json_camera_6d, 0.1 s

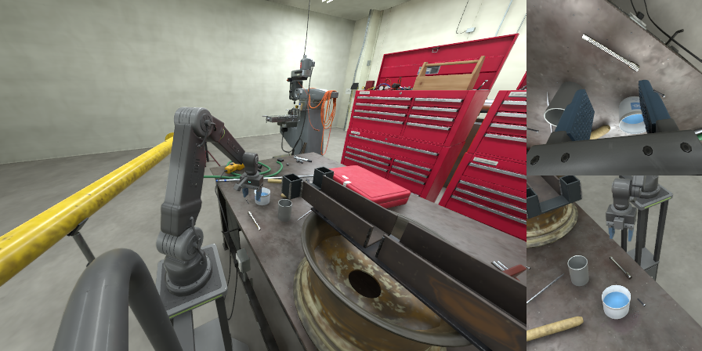R -53 92 840, 0 88 47, -93 -17 32, 56. Camera 618, 0 -90 -43
{"arm": {"position": [-0.053, 0.092, 0.840], "rotation": [-0.366, 0.436, -0.822, -0.931, -0.172, 0.323], "gripper": 0.056}}

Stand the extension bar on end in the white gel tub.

{"arm": {"position": [-0.044, 0.117, 0.838], "rotation": [-0.207, 0.464, -0.861, -0.978, -0.105, 0.179], "gripper": 0.056}}
